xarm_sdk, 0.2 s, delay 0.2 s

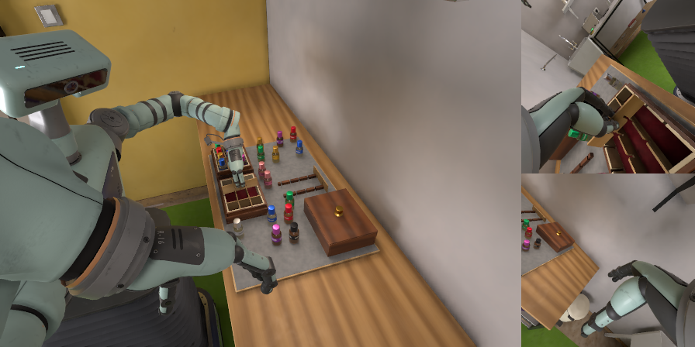R 336 -408 419, 0 0 -100, 100 0 0, 81, tips 13 -10 103, 18 89 104, 3 90 105. L 432 117 92, 4 -4 -100, 1 100 -4, 1, tips 13 -33 104, 18 -46 105, 3 -46 105. Base. Camera 360 -557 685, 16 75 -64, 96 -27 -7
right.set_servo_cartesian([336.2, -407.9, 418.9, -180.0, -0.1, 90.0])
right.set_gripper_position(850)
right.move_thumb(12.6, -10.3, 103.3)
right.move_index(17.8, 89.0, 104.3)
right.move_middle(3.4, 89.6, 105.3)
left.set_servo_cartesian([432.5, 117.1, 92.4, -177.7, 2.5, 179.5])
left.set_gripper_position(10)
left.move_thumb(12.9, -32.9, 104.2)
left.move_index(17.7, -46.4, 105.2)
left.move_middle(3.2, -46.4, 105.0)
base.move(0.0, 0.0, 0.0)

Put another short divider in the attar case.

right.set_servo_cartesian([336.0, -407.5, 419.1, -180.0, -0.1, 90.0])
left.set_servo_cartesian([431.0, 117.1, 84.1, -177.0, 4.2, 178.5])
left.set_gripper_position(0)
left.move_thumb(12.9, -34.5, 103.7)
left.move_index(17.5, -45.2, 104.5)
left.move_middle(3.3, -46.1, 104.2)
base.move(0.0, -0.2, 0.0)
